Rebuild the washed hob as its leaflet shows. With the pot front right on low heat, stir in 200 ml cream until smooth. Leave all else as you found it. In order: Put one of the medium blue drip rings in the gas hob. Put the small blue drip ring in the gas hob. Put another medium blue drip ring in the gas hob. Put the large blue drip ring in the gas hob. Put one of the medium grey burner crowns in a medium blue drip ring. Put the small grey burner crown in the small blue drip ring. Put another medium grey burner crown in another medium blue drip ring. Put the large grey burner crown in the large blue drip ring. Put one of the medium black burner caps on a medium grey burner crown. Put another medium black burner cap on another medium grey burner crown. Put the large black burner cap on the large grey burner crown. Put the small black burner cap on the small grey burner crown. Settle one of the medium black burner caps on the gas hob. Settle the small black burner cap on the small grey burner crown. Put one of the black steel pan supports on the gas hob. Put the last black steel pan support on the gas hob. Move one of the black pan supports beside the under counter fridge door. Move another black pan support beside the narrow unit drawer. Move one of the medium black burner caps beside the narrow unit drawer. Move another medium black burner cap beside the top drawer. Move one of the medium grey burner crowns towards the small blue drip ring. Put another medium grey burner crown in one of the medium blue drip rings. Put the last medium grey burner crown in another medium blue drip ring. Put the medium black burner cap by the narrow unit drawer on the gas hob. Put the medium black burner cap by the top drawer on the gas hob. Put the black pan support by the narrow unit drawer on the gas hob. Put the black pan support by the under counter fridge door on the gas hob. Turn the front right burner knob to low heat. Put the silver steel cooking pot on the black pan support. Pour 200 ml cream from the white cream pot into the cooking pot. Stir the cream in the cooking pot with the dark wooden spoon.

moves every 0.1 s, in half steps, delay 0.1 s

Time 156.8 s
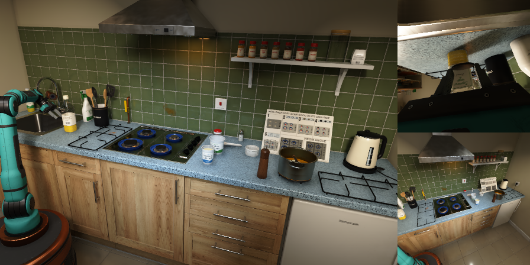C521 R235659718573568490513500599049

R524514339498468532500
R587508369495468536500
R628502402493470535500
R647498432494474533500
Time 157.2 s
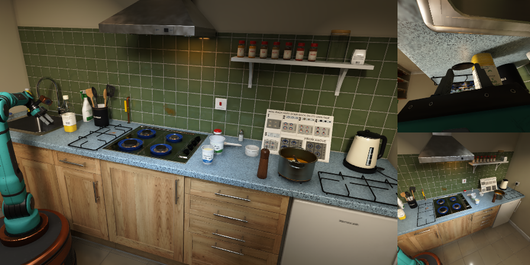C521 R235662693562579502495501600049

R648496445495476530500
R645494450496478526500
R640494453496478524500
R634494458496480524500
